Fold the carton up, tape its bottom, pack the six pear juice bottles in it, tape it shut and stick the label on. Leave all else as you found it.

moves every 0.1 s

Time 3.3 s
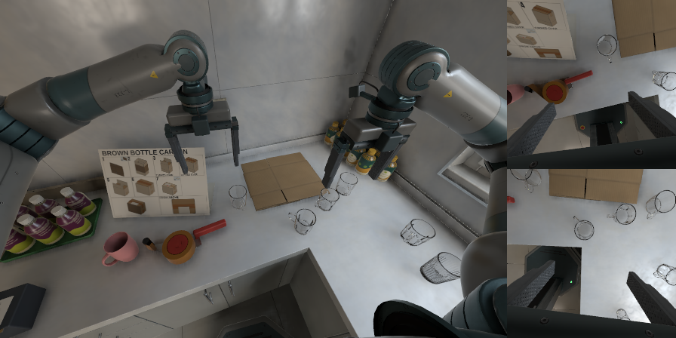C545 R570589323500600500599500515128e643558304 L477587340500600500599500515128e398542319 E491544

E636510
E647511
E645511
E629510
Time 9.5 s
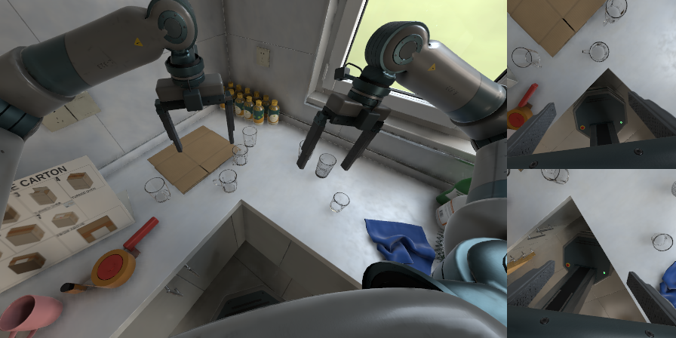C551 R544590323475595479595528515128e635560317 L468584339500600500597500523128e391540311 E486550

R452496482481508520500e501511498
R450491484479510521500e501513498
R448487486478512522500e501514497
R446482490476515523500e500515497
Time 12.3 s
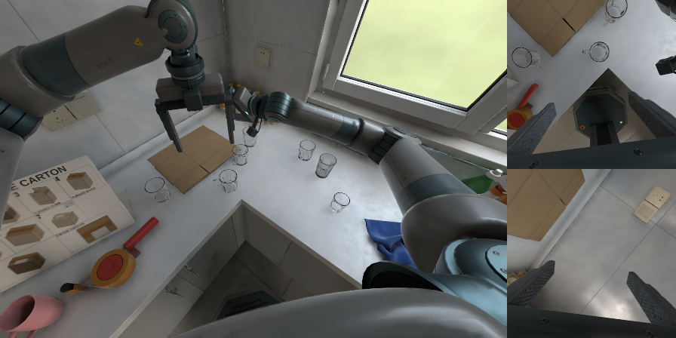C551 R465593402423534554450415482128e597586337 L468584339500600500597500523128e392539311 E486550

R504552486454516491500
R513546484459516489500
R521542483464516487500e486481511
R527537483470514485500e489480510
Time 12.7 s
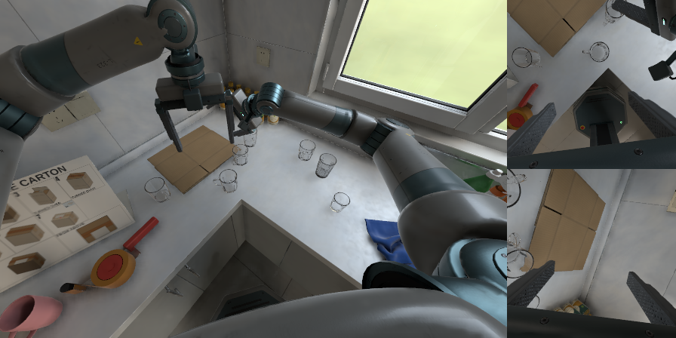C551 R469608397437563545442423527128e592582341 L468584339500600500597500523128e392539311 E486550

R531532484475513484500
R534528484479511483500
R535523486483509484500
R535519487486507485500
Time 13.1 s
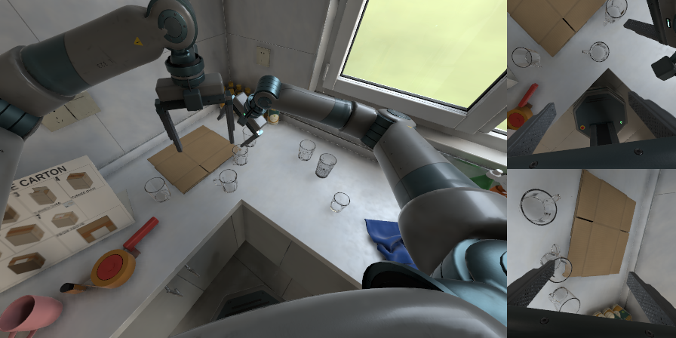C551 R479617393454581535435442550128e590576343 L468584339500600500597500523128e392539311 E486550

R533515489488506486500
R530512489490505487500
R526509490492504489500
R521506491494503491500
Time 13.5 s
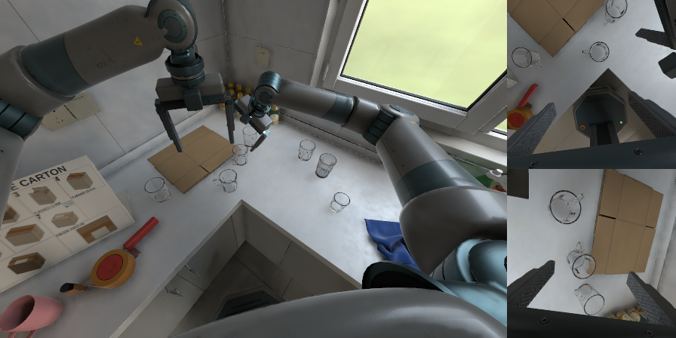C551 R488621390466590528432456559128e591573344 L468584339500600500597500523128e391539311 E486550

R516504493495502493500
R511502495
R506501497498501497500
hold
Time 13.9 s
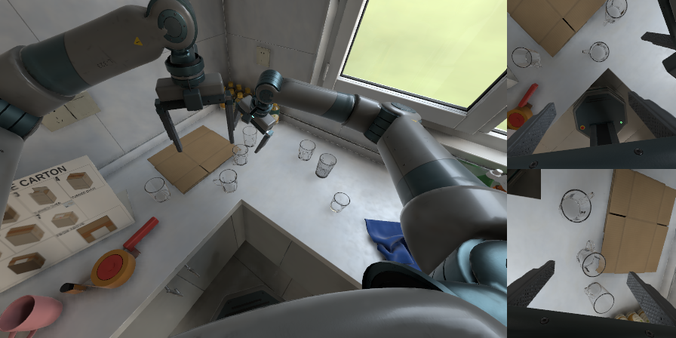C551 R492622389471592525431462561128e591572344 L468584339500600500597500523128e391539311 E486550

hold
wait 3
R500498498
R500497498
hold
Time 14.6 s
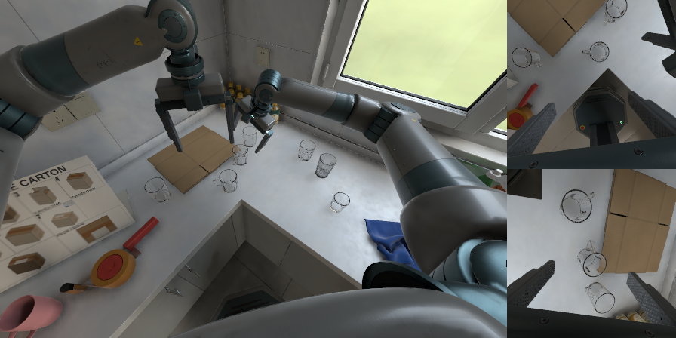C551 R492622389472593525431462562128e591572344 L468584339500600500597500523128e391539311 E486550

hold
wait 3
L501501497499499499500
L503502496498497497500
L506505493495494494500e495506498
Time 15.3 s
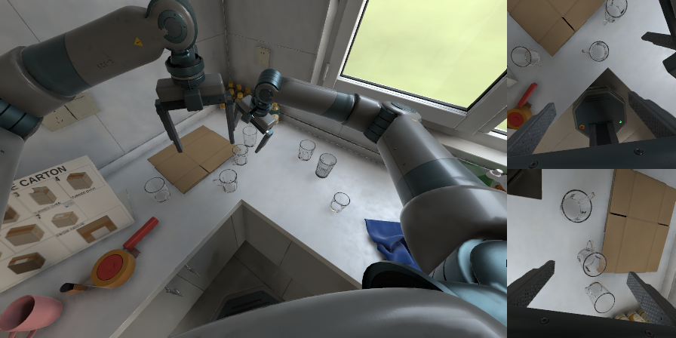C551 R492622389472593525431462561128e591571344 L468584339501600499597500524128e391540311 E486550

L510506491493491492500e495507498
R499499498 L513508488491488490500e493509497
L517508486488486487500e491512496
L520508485486482485500e488513494
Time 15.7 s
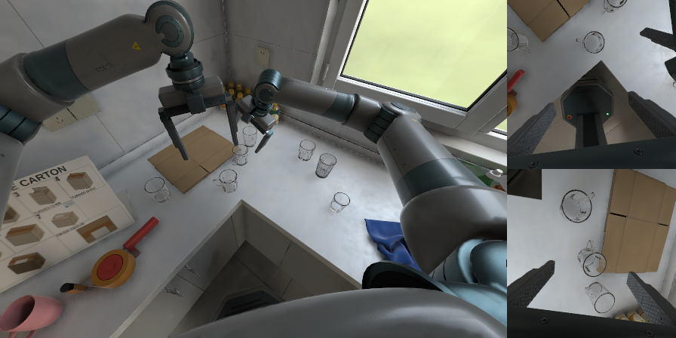C551 R492622389472593525431462562128e591572344 L472587336511599491593493535128e389542310 E486550

L523506484483479483500e486516493
L526503483480475481500e485518492
L529499484476472479500e483521491
L531495487472468478500e481521489
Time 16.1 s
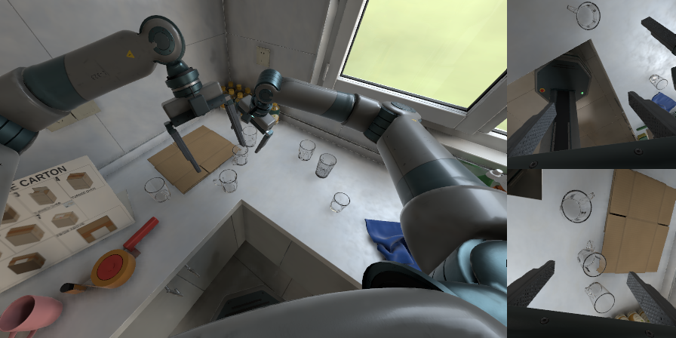C551 R492622388472593525431462561128e591572344 L480589331533592477580486558128e385547308 E486550

L532489492468465477500e480523487
L532484499464461477500e480526486
L530477508460458477500e480527485
R500499499 L527474518455456477500e480527484
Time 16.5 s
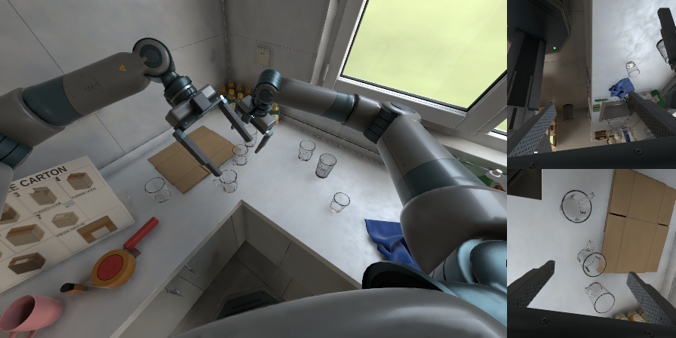C551 R492622388472593525431462561128e591572344 L490585330563570467548498588128e379553304 E486550

L522471529450455477500e481529483
L515470541446454476500e481529482
L507474552442454477500e482528482
L498481563438454477500e484529482
